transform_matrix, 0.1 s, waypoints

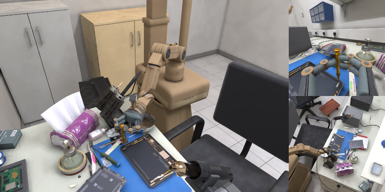R 403 -473 842, 64 -77 1, -77 -64 0, 2, tips 0 -7 107, 10 9 110, -10 9 110. Camera 892 -659 1337, -73 40 -55, 49 87 0
matrix: -0.006 -0.767 0.642 0.403 0.006 -0.642 -0.767 -0.473 1.000 -0.001 0.008 0.842; gripper: 0.002; thumb: 0.000 -0.007 0.107; index: 0.010 0.009 0.110; middle: -0.010 0.009 0.110

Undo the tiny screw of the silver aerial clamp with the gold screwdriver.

matrix: -0.006 -0.769 0.639 0.404 0.006 -0.639 -0.769 -0.473 1.000 -0.001 0.009 0.842; gripper: 0.000; thumb: 0.000 0.008 0.089; index: 0.010 -0.002 0.104; middle: -0.010 -0.002 0.105
